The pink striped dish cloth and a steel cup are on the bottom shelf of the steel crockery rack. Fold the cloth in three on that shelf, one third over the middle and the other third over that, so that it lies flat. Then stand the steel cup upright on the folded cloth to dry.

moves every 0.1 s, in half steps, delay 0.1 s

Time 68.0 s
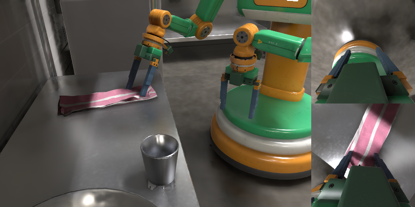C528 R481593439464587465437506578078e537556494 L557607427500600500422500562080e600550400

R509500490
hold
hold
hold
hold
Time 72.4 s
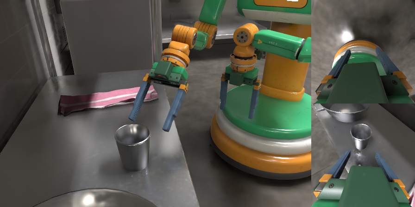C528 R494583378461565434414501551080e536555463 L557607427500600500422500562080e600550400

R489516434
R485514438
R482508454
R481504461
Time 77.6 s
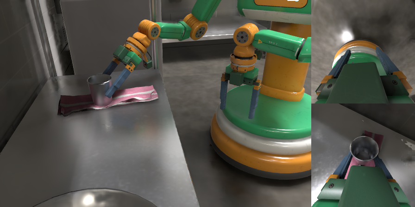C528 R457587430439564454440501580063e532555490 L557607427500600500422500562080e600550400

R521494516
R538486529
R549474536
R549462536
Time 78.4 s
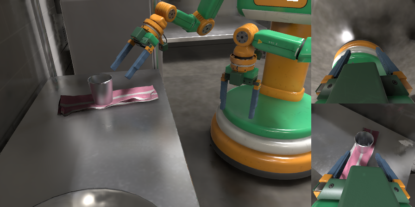C528 R471575440439564454440501580080e540554502 L557607427500600500422500562080e600550400

hold
hold
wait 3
R500496500
hold
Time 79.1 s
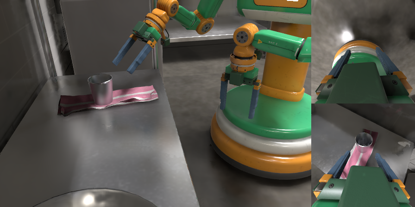C528 R472573441439565454440501580080e540554503 L557607427500600500422500562080e600550400

R501498499
hold
hold
hold
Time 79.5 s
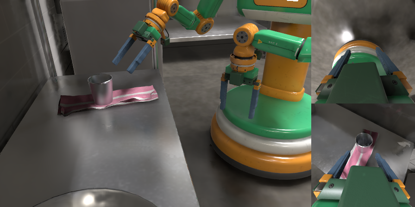C528 R472572441439565454440501580080e540554503 L557607427500600500422500562080e600550400

hold
hold
hold
hold
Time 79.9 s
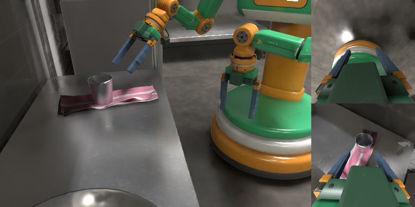C528 R472572441439565454440501580080e540554503 L557607427500600500422500562080e600550400

hold
hold
hold
hold
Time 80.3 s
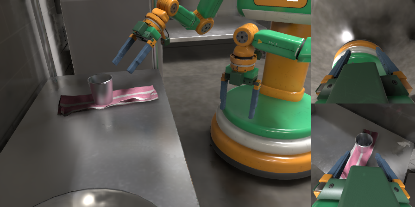C528 R472573441439565454440501580080e540554503 L557607427500600500422500562080e600550400

done
